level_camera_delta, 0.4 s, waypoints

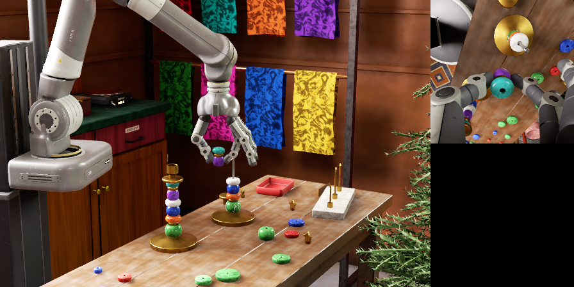R 8 470 1848, 0 100 0, 99 0 -14, 24, tips 0 -25 175, 30 95 176, 0 22 178, -30 95 176. Camera 669, 0 23 97, 100 0 0

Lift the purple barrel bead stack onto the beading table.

R463585462500512500485t500509497i500499500m500484495r500500500
